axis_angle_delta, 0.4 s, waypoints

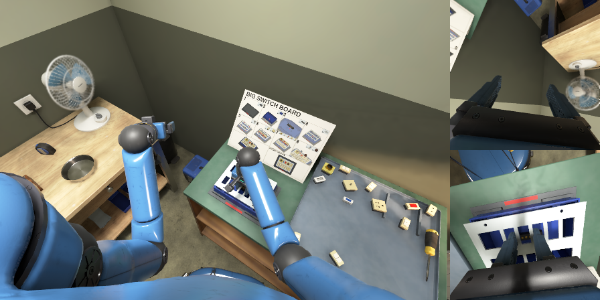R 482 21 84, 0 0 -100, 37 93 0, 34. L 542 359 319, 75 23 -62, -30 96 0, 94. Base. Camera 103 16 854, 58 13 -80, 21 -98 0

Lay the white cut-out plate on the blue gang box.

right position: 0.0 0.0 -0.1; rotation: 0.20 -0.97 0.14 0.1; gripper: 0.0
left position: 0.0 0.0 0.0
base: 0.0 0.0 0.0
